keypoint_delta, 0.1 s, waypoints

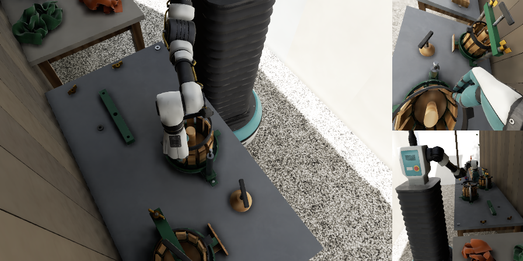R -47 913 437, 7 93 36, 3 36 -93, 0, tips 13 40 124, 18 54 125, 4 54 126, -12 47 120, -28 51 110. Base. Camera 1104, -1 87 48, 100 1 0

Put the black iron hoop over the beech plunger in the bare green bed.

R500509500499498502499498502t503533482i501481491m501490495r500499500l500500500 B500500500
